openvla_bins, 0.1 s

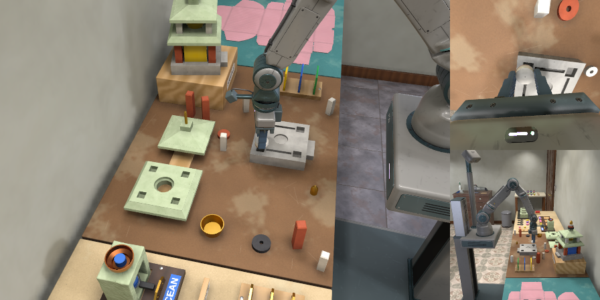R 100 -30 1130, -1 69 72, 1 -72 69, 35. Base. Camera 873, 0 -69 -72

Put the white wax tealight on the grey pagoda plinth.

141 120 134 128 128 128 75 128 128 128
